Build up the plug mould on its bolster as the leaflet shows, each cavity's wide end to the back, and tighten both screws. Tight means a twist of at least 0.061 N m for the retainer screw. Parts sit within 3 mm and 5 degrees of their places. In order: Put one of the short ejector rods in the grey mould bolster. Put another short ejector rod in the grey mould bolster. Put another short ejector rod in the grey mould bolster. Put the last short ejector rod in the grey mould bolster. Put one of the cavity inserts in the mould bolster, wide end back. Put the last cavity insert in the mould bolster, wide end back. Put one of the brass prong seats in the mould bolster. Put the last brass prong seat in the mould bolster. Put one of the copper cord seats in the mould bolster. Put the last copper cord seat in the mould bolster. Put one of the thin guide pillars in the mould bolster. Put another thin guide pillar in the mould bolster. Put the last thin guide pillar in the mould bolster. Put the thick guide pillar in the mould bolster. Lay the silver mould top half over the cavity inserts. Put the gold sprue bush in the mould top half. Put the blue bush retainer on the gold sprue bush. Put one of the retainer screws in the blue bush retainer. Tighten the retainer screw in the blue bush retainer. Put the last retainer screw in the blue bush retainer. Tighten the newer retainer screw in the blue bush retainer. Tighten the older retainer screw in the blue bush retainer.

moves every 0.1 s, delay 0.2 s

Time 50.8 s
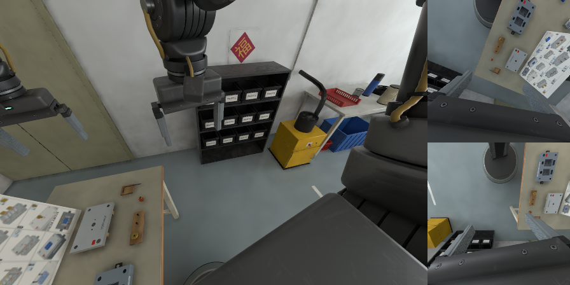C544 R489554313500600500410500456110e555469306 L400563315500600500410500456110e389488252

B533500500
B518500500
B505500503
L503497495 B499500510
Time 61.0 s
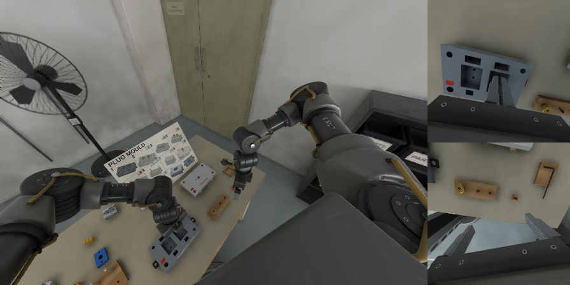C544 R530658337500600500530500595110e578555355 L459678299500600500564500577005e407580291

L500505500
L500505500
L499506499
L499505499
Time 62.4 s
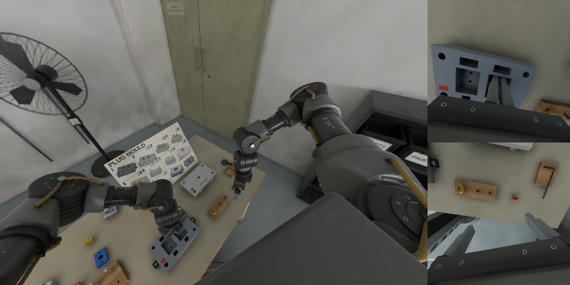C544 R530658337500600500530500595110e578556355 L459683299500600500564500577005e407583290

L500500500
L501494500
L501485500
L498476498
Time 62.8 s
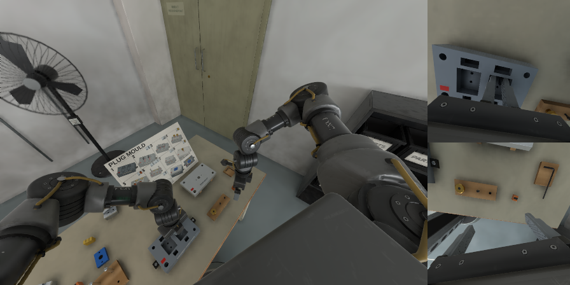C544 R530658337500600500530500595110e578555355 L459683299500600500564500577015e408582290

L493472494
L484476486500500500510
L470486474
L459495463
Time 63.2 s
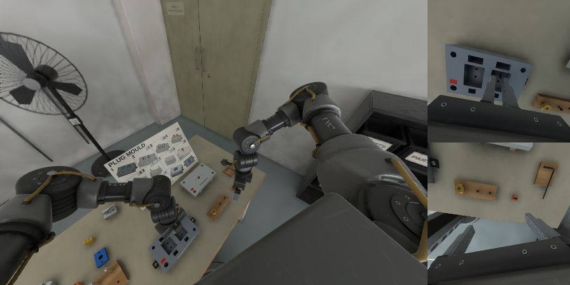C544 R530658337499600500530501595110e578555354 L457674297500600500564500577015e402575290

L450499456e450497472
L448500454e448496466
L447500453e446497458
L448500453e447498451
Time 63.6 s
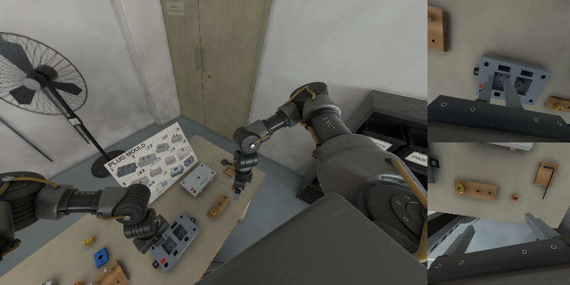C544 R530658337500600500530500595110e578555355 L440671282500600500564500577025e383573279

L449500453
L448500453
L451500456e454501423
L458504462e464504425
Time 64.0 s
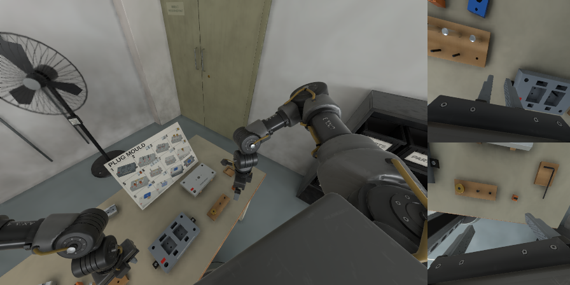C544 R530658337499600500530501595110e578555354 L418671263500600500564500577025e361573256

L469510472
R501500500 L482515483
L492517493
L498513499
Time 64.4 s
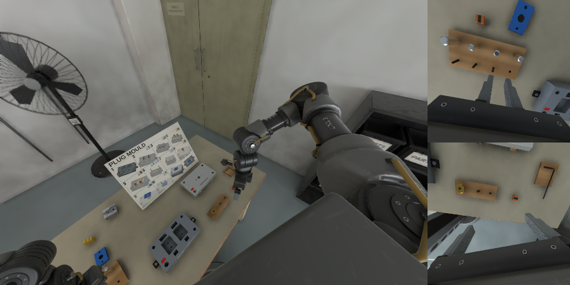C544 R530658337500600500530500595110e579555355 L402674249500600500564500577025e350575232

L499507501
hold
hold
hold
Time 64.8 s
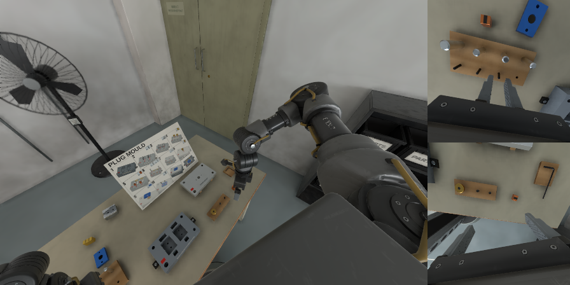C544 R530658336500600500530501595110e578555354 L401678248500600500564500577025e350577229

hold
L501506500
L501513500
L501515499
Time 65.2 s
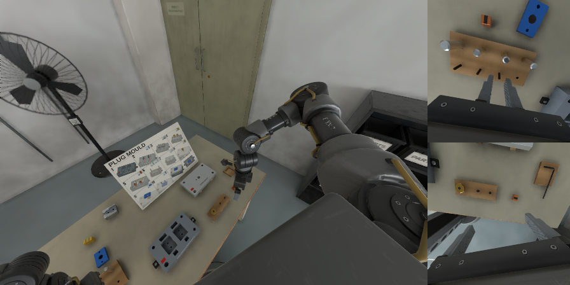C544 R530658337500600500530500595110e578555355 L401678248500600500564500577025e350578230

L500512499500500500476
L500507500
hold
hold
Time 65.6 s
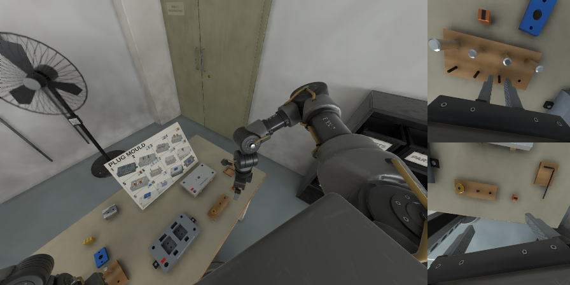C544 R530658337500600500530500595110e578555355 L401684248500600499564500577025e351581229

hold
hold
hold
hold
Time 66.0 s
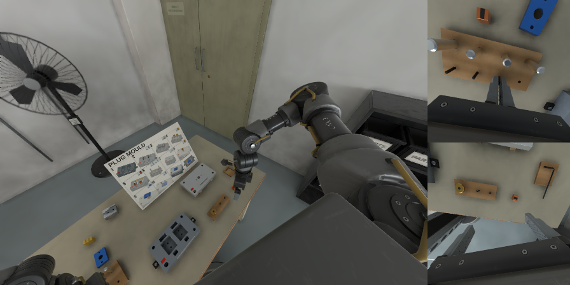C544 R530658337500600500530500595110e578555355 L401684248500600500564500577005e351581229

L500493500
L501484500
L504476502
L509473506
L520479516e510490539
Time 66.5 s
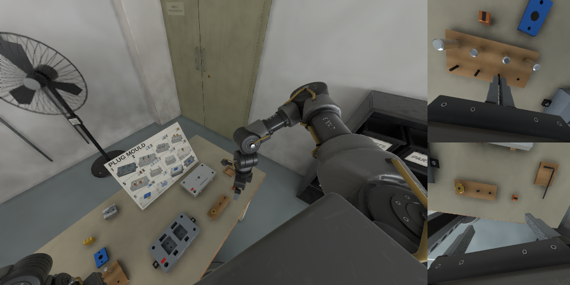C544 R530658337500600500530500595110e578555355 L402679248500600500563500577005e350578230

L532487526e521497558
L544492535e535503572
L552494540e546505575
L555495542e553502572
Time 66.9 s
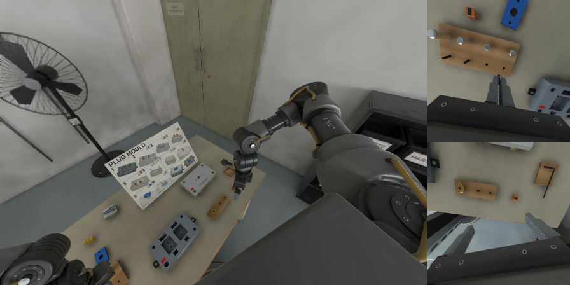C544 R530658337500600500530500595110e578555355 L414672257500600500563500577005e359576251

L554495541e554498562
L554494542
L555494542
L554494541
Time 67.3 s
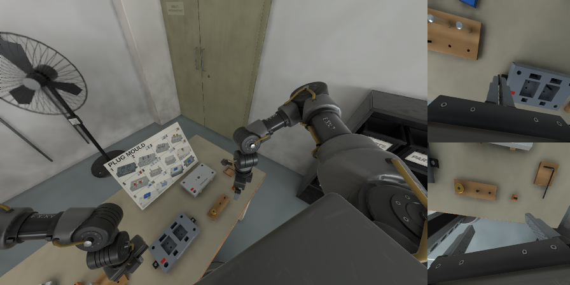C544 R530658337500600500530500595110e578555355 L436670274500600499564501577005e381576277

L552495539e555486535
L544498534e549484528
L535502527
L522513516
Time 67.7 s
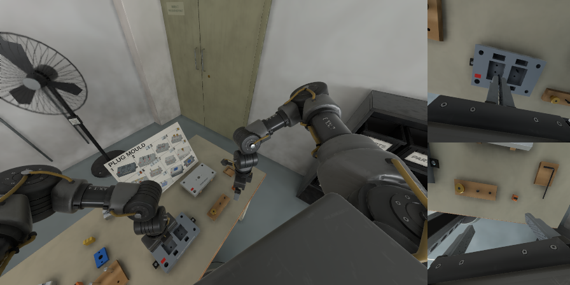C544 R530658336500600500530500595110e578555354 L458668290500600499564501577005e404572291

L511523509
L503524503e504523495
L500518501e500520494
L500510500501500500500e499510497
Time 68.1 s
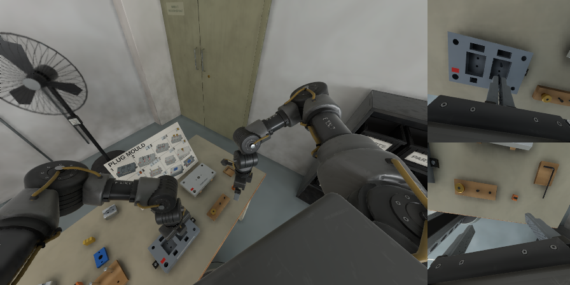C544 R530658337500600500530500595110e578555355 L464676295500600499564501577005e411578292

hold
hold
hold
hold
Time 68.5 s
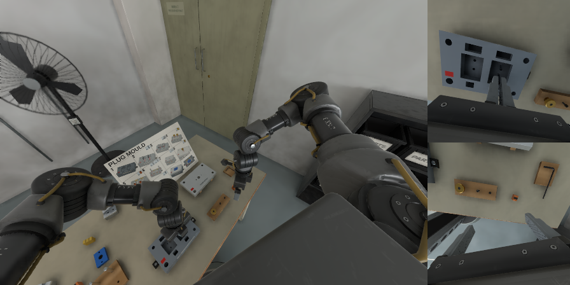C544 R530658337500600500530500595110e578555355 L464678295500600500564500577005e410580292

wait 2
L499500499
hold
L499501499
L499501500
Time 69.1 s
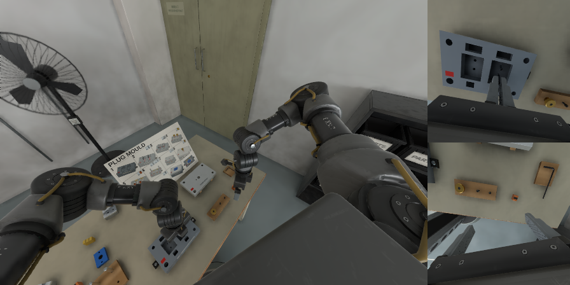C544 R530658337500600500530500595110e578555355 L464678295500600500564500577005e410580291

L499502500
L500504500
L500505500
L500505500
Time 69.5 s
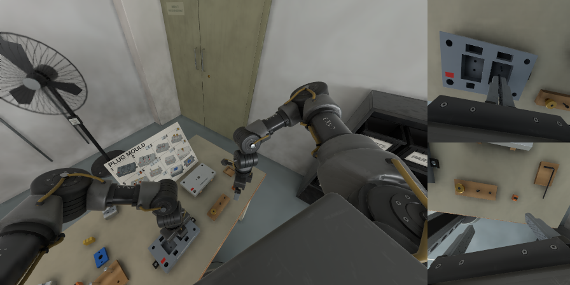C544 R530658337500600500530500595110e578555355 L463679295500600500564500577005e410581291

L500506499
L499507499
L499506499
L499506499
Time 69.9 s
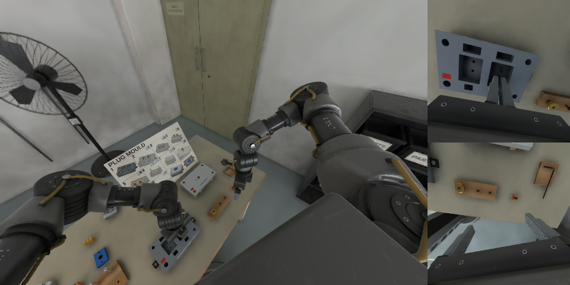C544 R530658337500600500530500595110e578555354 L464681295500600500564500577005e410583291

L499504499
hold
hold
L499501499500500500510
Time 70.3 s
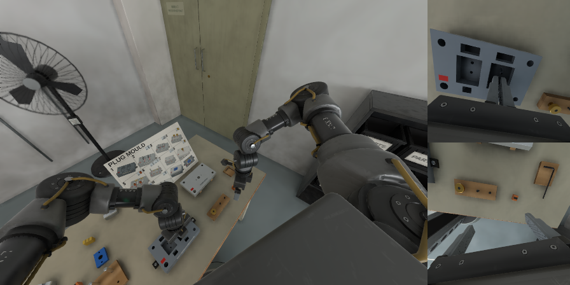C544 R530658337500600500530500595110e578555354 L464683295500600500564500577005e410584290

hold
L500500500
hold
L501498500
L500490500
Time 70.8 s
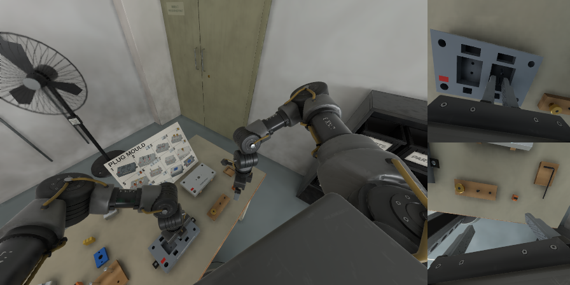C544 R530658337500600500530500595110e578555355 L464683295500600500564500577015e410584290

L499481499
L495474496
L490472491500500500510
L477480481
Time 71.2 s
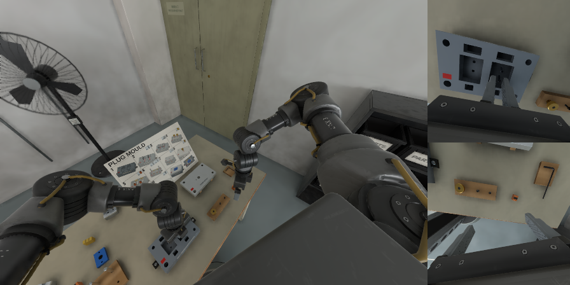C544 R530658337500600500530500595110e578555354 L463678295500600500564500577015e409580291

L465491471499500500500
L453498462
L447500457e449497471
L445500455
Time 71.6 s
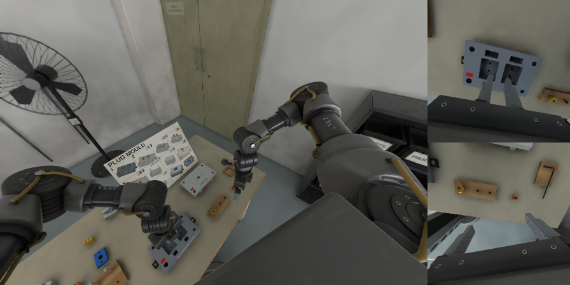C544 R530658337499600500530501595110e578555354 L452671286500600500564500577025e394576286

L446500455
L447500455
L446500455
L446500455e448493430
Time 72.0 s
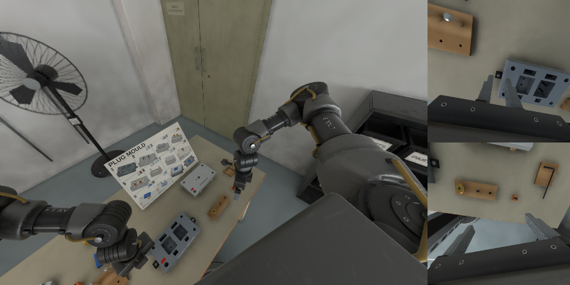C544 R530658337499600500530501595110e578555354 L430671268500600500564500577025e371575268

L446500455e451492418
L449500457e458496406
L453501460
L463507469
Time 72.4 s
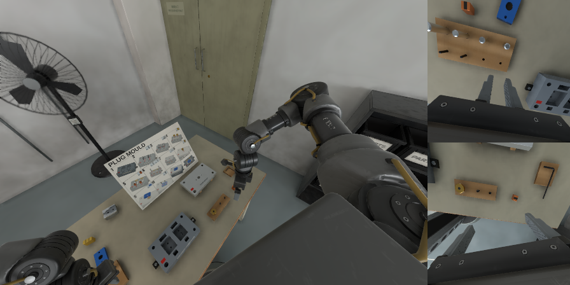C544 R530658337500600500530501595110e579555354 L407671250500600500564500577025e351573235

L474513479
L487517489
L495516497
L499510500
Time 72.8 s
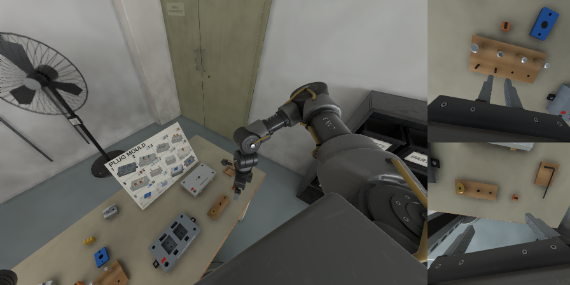C544 R530658337500600500530500595110e578555355 L393675239500600500564500577025e346573213

hold
hold
hold
hold
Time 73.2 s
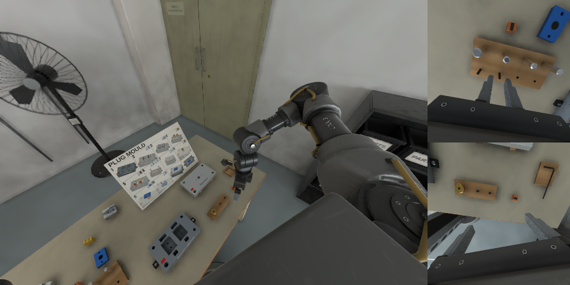C544 R530658337500600500530500595110e578555354 L393678238500600500564500577025e346575212

L501507501
L501513502
L501515501
L500512500500500500476
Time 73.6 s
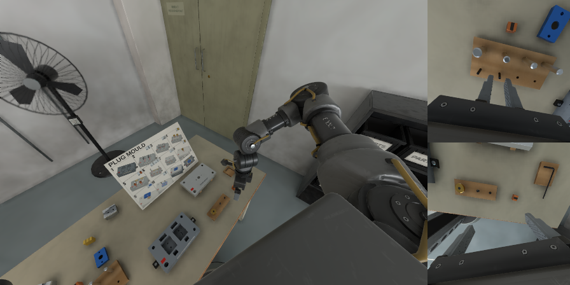C544 R530658337500600500530500595110e578555355 L393680238500600500564500577025e347576213

L500508500
hold
hold
hold
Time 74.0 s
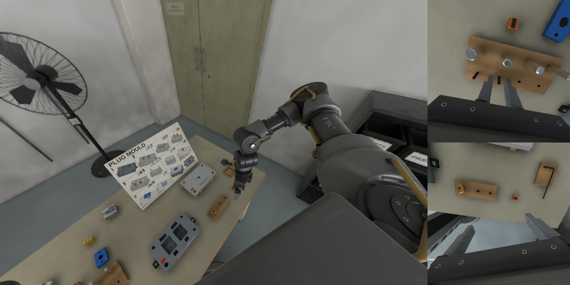C544 R530658337500600500530500595110e578555355 L393684238500600500564500577016e347579213

hold
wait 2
L500493500
L501485500
L503477502
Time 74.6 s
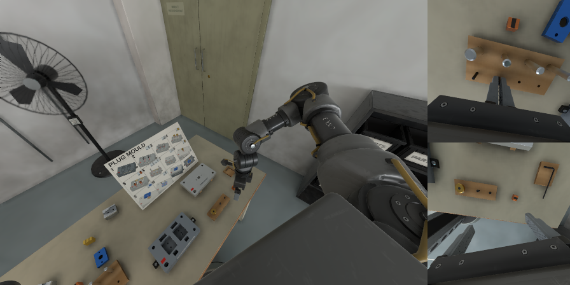C544 R530658337500600500530500595110e578555355 L393684238500600500564500577005e347578213

L507474506
L517479515e502493534
L528486525e509500556
L539492535e519506576
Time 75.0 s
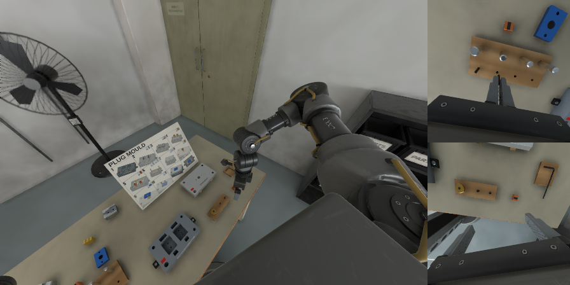C544 R530658337500600500530500595110e578555355 L395675240500600500563500577005e347574219

L546494542e532508585
L550495544e540506585
L551494544e546503578
L550494543e549500567
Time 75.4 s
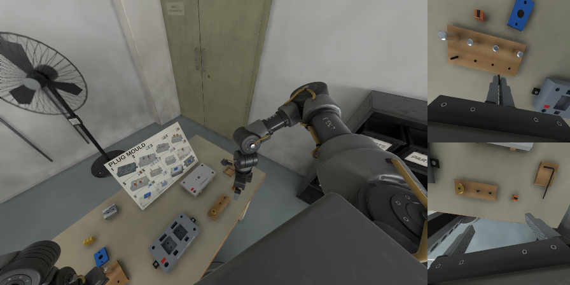C544 R530658336500600500530500595110e578555354 L412671254500600500564500577005e359576251

L549495542e550498558
L548495542501500500500
L547495540
L540497535e542494532
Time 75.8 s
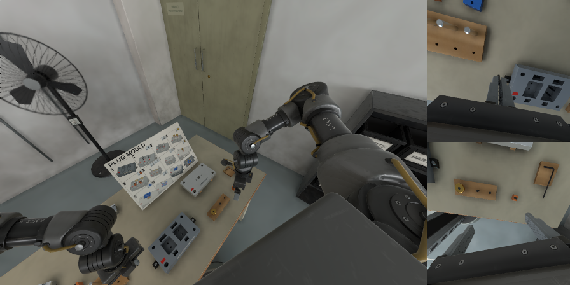C544 R530658337500600500530500595110e578555355 L433669272500600499564501577005e380576276

L531503527e533495523
L519514516
L509523508
L502524503
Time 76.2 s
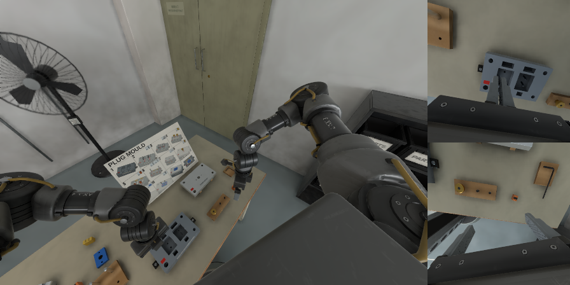C544 R530658337499600500530500595110e578555354 L448669286500600500564500577005e394575286

L499518500
L500509499
hold
hold
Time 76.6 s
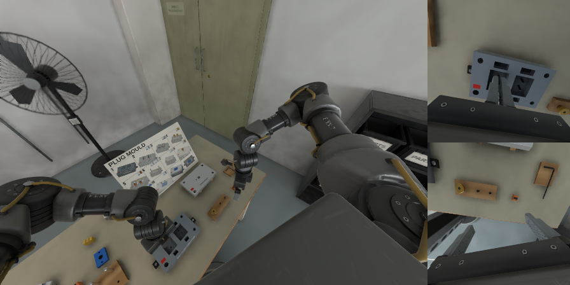C544 R530658337500600500530500595110e579555355 L450678287500600500564500577005e396582285

hold
hold
hold
hold
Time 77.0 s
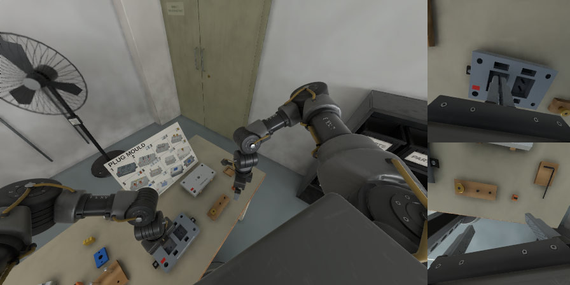C544 R530658337500600500530500595110e578555355 L450678287500600500564500577005e395582285

L500500500
L499501500
L499502499
L500504499
L500506500
L500506500
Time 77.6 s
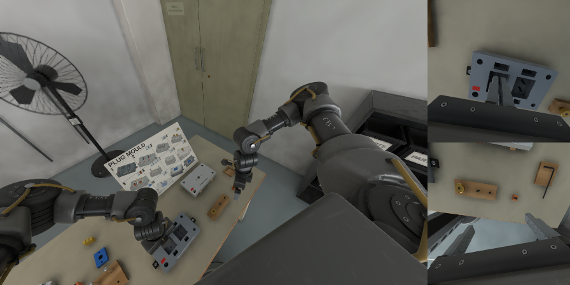C544 R530658337500600500530500595110e578555355 L449679287500600500564500577005e395582284

L500506500
L500506500
L500506500
L499505499
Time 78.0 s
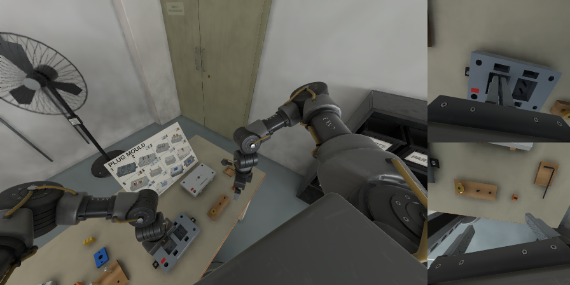C544 R530658337500600500530500595110e578555354 L450681287500600500564500577005e395584284

L499504499
hold
hold
hold
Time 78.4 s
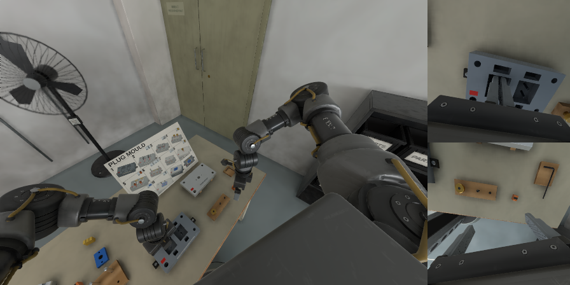C544 R530658337500600500530500595110e578555354 L449683287500600500564500577005e395585283

L500500500499500500510
hold
hold
L500500499
L500495499
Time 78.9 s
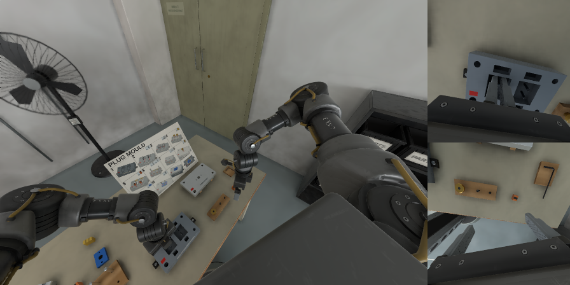C544 R530658337500600500530500595110e578555355 L449683287500600500564500577015e396585283

L500487500
L498478499
L495472495
L486475487500500500510
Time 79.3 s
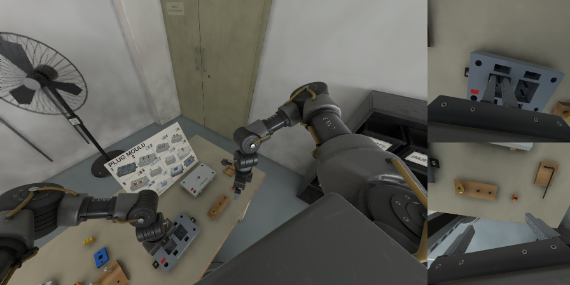C544 R530658337500600500530500595110e578555355 L449680287500600500564500577015e395582284

L474485476e474486488
L462494466
L454498458
L452500454
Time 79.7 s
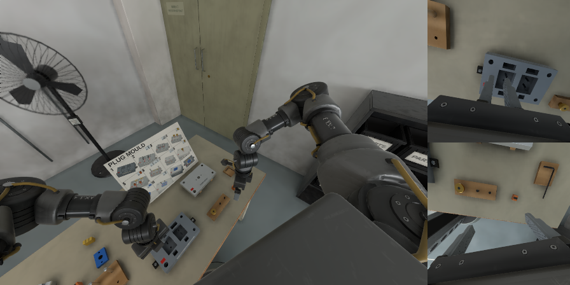C544 R530658336499600500530501595110e578555354 L441671280500600500564500577025e384576279

L450500453
L450500454e451496438
L450500454e454493429
L450500453e456490418
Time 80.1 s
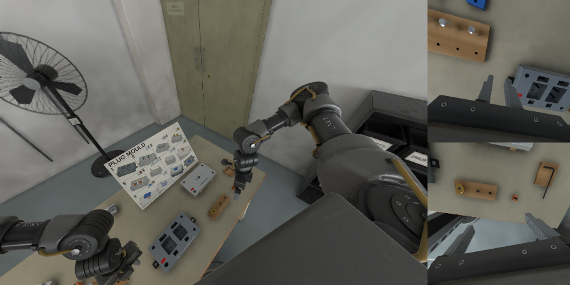C544 R530658337500600500530500595110e579555355 L421671261500600500564500577025e363576258

L450499453
L452499454
L455500458e484489403
L462504465
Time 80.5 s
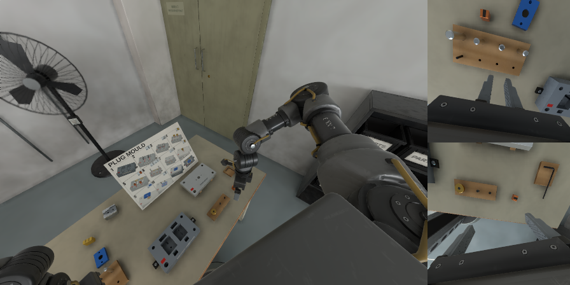C544 R530658337500600500530501595110e579555354 L400671242500600499564500577025e347571221

L473510474
L483515485
L492517494
L498513499
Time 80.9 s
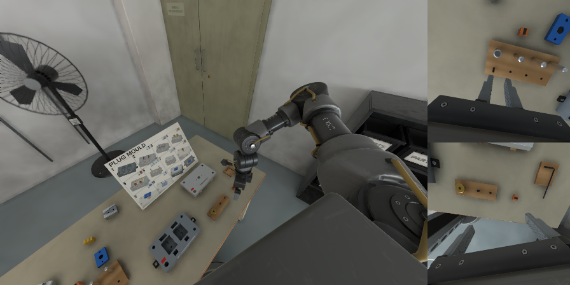C544 R530658337500600500530500595110e578556355 L386674230500600500564500577025e345569197

hold
L500501500
hold
hold
